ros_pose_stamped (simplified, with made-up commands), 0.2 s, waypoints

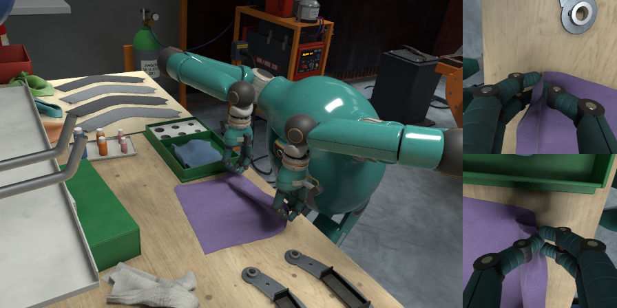R 349 -17 44, -1 1 -100, -100 0 1, 0, tips 0 -5 143, 12 7 145, -12 7 145. L 380 221 53, 0 1 -100, 100 0 0, 0, tips 0 4 143, 12 -7 145, -12 -6 146. Base. Camera 978 697 654, -56 -66 -51, -79 61 7
right_pose: {position: {x: 0.3492, y: -0.0168, z: 0.0437}, orientation: {x: 0.709, y: -0.705, z: -0.007, w: 0.001}}
right_gripper: {position: 0.0000}
right_thumb: {thumb_x: 0.0000, thumb_y: -0.0052, thumb_z: 0.1428}
right_index: {index_x: 0.0115, index_y: 0.0066, index_z: 0.1449}
right_middle: {middle_x: -0.0115, middle_y: 0.0070, middle_z: 0.1452}
left_pose: {position: {x: 0.3803, y: 0.2209, z: 0.0527}, orientation: {x: -0.707, y: -0.707, z: -0.002, w: 0.004}}
left_gripper: {position: 0.0000}
left_thumb: {thumb_x: 0.0000, thumb_y: 0.0043, thumb_z: 0.1433}
left_index: {index_x: 0.0115, index_y: -0.0071, index_z: 0.1450}
left_middle: {middle_x: -0.0115, middle_y: -0.0059, middle_z: 0.1455}
base: {forward: 0.0000, left: 0.0000, turn_left: 0.000}

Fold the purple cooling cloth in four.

right_pose: {position: {x: 0.3633, y: -0.0151, z: 0.0737}, orientation: {x: 0.708, y: -0.706, z: -0.005, w: -0.002}}
right_thumb: {thumb_x: 0.0000, thumb_y: 0.0016, thumb_z: 0.1397}
right_index: {index_x: 0.0115, index_y: 0.0010, index_z: 0.1427}
right_middle: {middle_x: -0.0115, middle_y: 0.0008, middle_z: 0.1430}
left_pose: {position: {x: 0.3873, y: 0.2218, z: 0.0727}, orientation: {x: -0.707, y: -0.707, z: -0.003, w: -0.002}}
left_gripper: {position: 0.0001}
left_thumb: {thumb_x: 0.0000, thumb_y: -0.0031, thumb_z: 0.1399}
left_index: {index_x: 0.0115, index_y: -0.0005, index_z: 0.1422}
left_middle: {middle_x: -0.0115, middle_y: 0.0011, middle_z: 0.1423}
base: {forward: 0.0000, left: 0.0001, turn_left: 0.000}
